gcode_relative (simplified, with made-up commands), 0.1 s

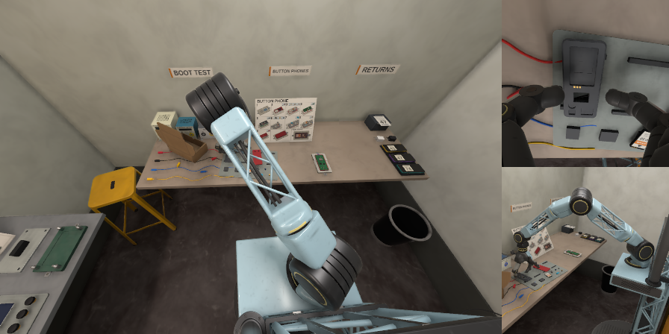R 769 260 839, -1 -1 -100, -10 -99 1, 51, tips 0 -38 160, 30 125 157, 0 36 162, -30 125 157. Camera 15 197 1639, 61 -6 -79, -9 -100 0

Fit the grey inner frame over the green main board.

G91 G1 X0.0 Y0.0 Z0.0 A0.0 B0.0 C0.0 S50.9
